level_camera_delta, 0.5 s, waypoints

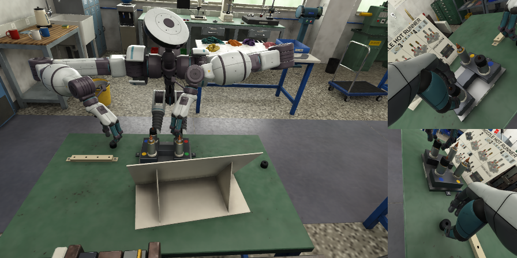R -349 652 814, 0 100 0, 81 0 -59, 39, tips 21 29 153, 34 88 155, 9 88 154. L -30 595 820, -1 100 1, 29 0 96, 39, tips 22 -29 153, 34 -88 154, 9 -88 154. Base. Camera 717, 4 58 81, 100 -6 0

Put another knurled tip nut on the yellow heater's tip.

R500500499500500500501t500500500i500500500m500500500 L497501499499385499501t500500500i500500500m500500500 B500500500
